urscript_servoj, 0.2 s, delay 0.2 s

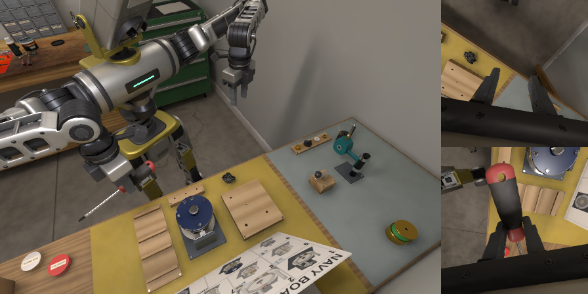R joints 129 64 -109 134 -67 91 -23, 299 -225 248, 0 0 -100, 100 -1 0, 27. L joints 130 63 -111 133 113 -91 66, 301 224 250, 0 1 -100, 1 100 1, 46. Torso joints 472. Base. Camera 674 -269 692, -46 48 -75, 75 66 -5
servoj([2.2431, 1.1250, -1.8976, 2.3308, -1.1712, 1.5872, -0.4013]) # right
rq_move(193) # right
servoj([2.2759, 1.1056, -1.9307, 2.3216, 1.9803, -1.5798, 1.1544]) # left
rq_move(149) # left
set_torso([0.472])
set_base([0.000, 0.000, 0.0000])

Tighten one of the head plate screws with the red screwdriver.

servoj([2.2441, 1.1173, -1.8952, 2.3293, -1.1667, 1.5873, -0.3960]) # right
rq_move(254) # right
servoj([2.2762, 1.1085, -1.9306, 2.3231, 1.9789, -1.5796, 1.1537]) # left
set_base([0.000, 0.000, -0.1536])
